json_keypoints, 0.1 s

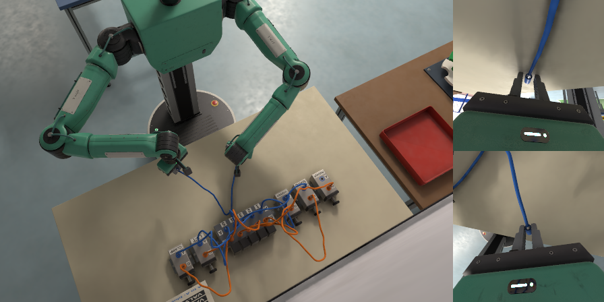R 529 -246 170, 0 0 -100, 42 -91 0, 13. L 503 61 16, -41 39 -83, -69 -73 0, 24. Base. Camera 1056 -305 1389, -37 20 -91, 47 88 -1
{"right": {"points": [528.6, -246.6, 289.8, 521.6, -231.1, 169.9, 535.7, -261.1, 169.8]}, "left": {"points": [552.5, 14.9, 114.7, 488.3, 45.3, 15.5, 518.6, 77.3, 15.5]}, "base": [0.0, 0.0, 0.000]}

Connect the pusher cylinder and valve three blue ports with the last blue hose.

{"right": {"points": [529.0, -246.6, 289.7, 524.8, -237.0, 169.7, 533.3, -255.1, 169.7]}, "left": {"points": [552.0, 15.8, 114.0, 496.0, 54.8, 14.7, 509.8, 69.4, 14.7]}, "base": [0.0, 0.2, 0.000]}
